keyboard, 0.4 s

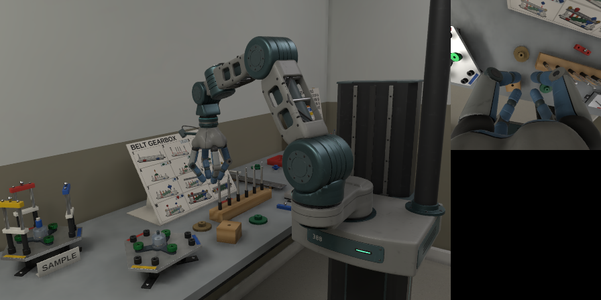R -57 317 1062, 0 100 0, 94 0 34, 33, tips 0 -26 157, 26 0 157, 0 26 157, -26 0 158. Base. Camera 492, -1 22 98, 100 4 0

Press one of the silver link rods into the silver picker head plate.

> d19 r10 w55 e4
